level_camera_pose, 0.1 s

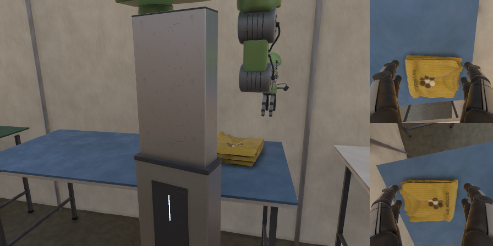R 432 286 1348, 0 100 0, -41 0 -91, 126, tips 19 -74 146, 18 74 146, -18 74 146, -18 -74 146. L 112 288 1491, 0 100 0, 41 0 91, 126, tips 18 74 146, 18 -74 147, -18 -74 147, -18 74 147. Base. Camera 548, -1 24 97, 100 2 0
R608572587500600500459500409126t500500500i500500500m500500500r500500500 L528572623500600500541500591126t500500500i500500500m500500500r500500500 B500500500

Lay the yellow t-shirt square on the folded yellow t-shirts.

Rt500499500 Lt500501500
